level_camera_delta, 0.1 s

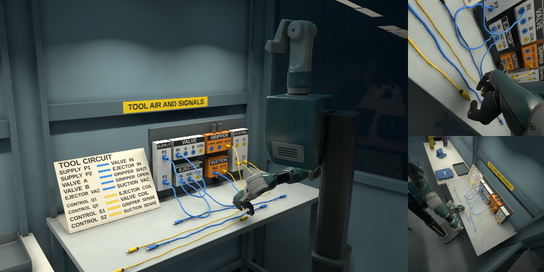R 187 628 1353, 28 91 31, -66 -6 75, 15, tips 17 26 107, 17 68 108, 6 44 74, -10 40 66, -21 39 59. Base. Camera 661, 0 21 98, 100 -1 0

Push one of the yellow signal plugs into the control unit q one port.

R498503498502500497501t499500499m500500500r500500499l500500500 B500500500
